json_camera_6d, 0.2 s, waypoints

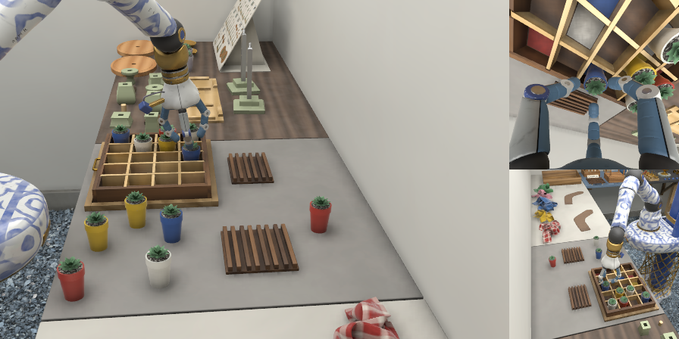R -155 -75 1385, 11 84 53, -16 -51 84, 48, tips 0 -32 146, 27 16 146, -28 15 146. Base. Camera 639, 2 -90 -44
{"arm": {"position": [-0.155, -0.075, 1.385], "rotation": [-0.980, 0.183, -0.078, -0.163, -0.515, 0.842], "gripper": 0.048, "thumb": [0.000, -0.032, 0.146], "index": [0.027, 0.016, 0.146], "middle": [-0.028, 0.015, 0.146]}, "base": [0.000, 0.000, 0.000]}

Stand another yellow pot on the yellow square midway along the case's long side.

{"arm": {"position": [-0.172, -0.069, 1.346], "rotation": [-0.982, 0.169, -0.087, -0.162, -0.506, 0.847], "gripper": 0.050, "thumb": [0.000, -0.032, 0.146], "index": [0.028, 0.016, 0.146], "middle": [-0.029, 0.016, 0.146]}, "base": [0.000, 0.000, 0.000]}
